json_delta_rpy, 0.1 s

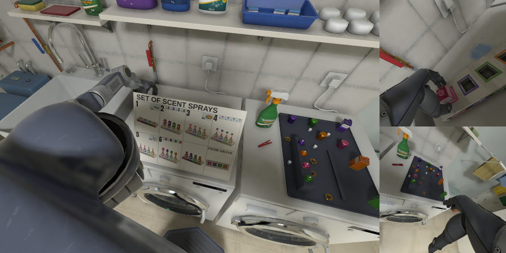R 344 -341 255, 0 0 -100, 100 0 0, 96, tips 15 -12 123, 21 106 124, 4 106 125, -13 107 122, -28 104 102. L 481 638 65, 0 0 -100, -99 -17 0, 46, tips 15 -16 124, 24 -77 125, 6 -77 125, -10 -41 63, -22 -39 57. Base. Head 39 52. Camera 91 48 676, 48 39 -79, 63 -78 0

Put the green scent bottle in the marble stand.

{"left": {"position": {"x": 0.2, "y": 0.0, "z": 7.3}}}
